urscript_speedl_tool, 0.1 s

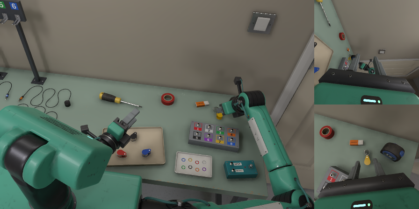R 322 890 798, -21 82 53, 92 -1 38, 41. L -48 743 621, 55 3 84, 22 -97 -11, 42. Camera 961, 3 74 67, 100 -4 0

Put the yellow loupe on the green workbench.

speedl(in_tool([0.033, 0.004, -0.089, 0.00, 0.00, 0.00]), a=5) # right
rq_move(161) # right
speedl(in_tool([0.000, 0.000, 0.000, 0.00, 0.00, 0.00]), a=5) # left
rq_move(158) # left
